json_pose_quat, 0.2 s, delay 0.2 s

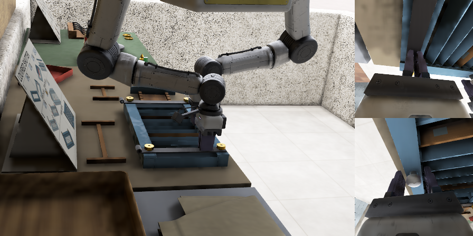R 208 -132 855, 0 0 -100, 33 94 0, 46. L 32 -21 856, 0 0 -100, 95 -33 0, 7. Base. Camera -954 761 1412, 77 -53 -36, -53 -84 9
{"right": {"position": [0.208, -0.132, 0.855], "rotation": [0.000, -0.167, -0.986, -0.002], "gripper": 0.046}, "left": {"position": [0.032, -0.021, 0.856], "rotation": [0.001, 0.814, 0.580, 0.001], "gripper": 0.007}, "base": [0.000, 0.000, 0.000]}

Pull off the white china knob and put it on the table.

{"right": {"gripper": 0.006}, "left": {"position": [0.033, -0.020, 0.854], "rotation": [0.000, 0.814, 0.580, 0.002], "gripper": 0.008}}
